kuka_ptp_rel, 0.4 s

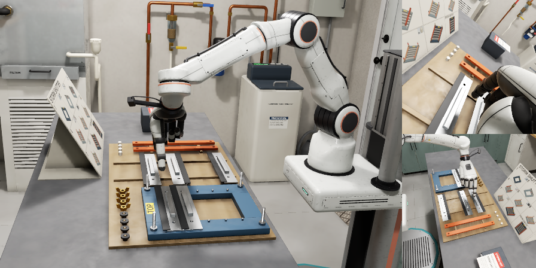R joints -17 29 86 -64 95 89, 655 39 95, 0 1 -100, 0 -100 -1, 97, tips 21 -14 176, 22 146 177, 9 62 105, -14 57 94, -30 56 84. Torso joints 475. Base. Camera 796 1361 645, -19 -92 -34, -98 18 5

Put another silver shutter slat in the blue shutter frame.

PTP_REL {A1 5.55, A2 0.95, A3 0.44, A4 0.50, A5 -5.35, A6 -1.06}
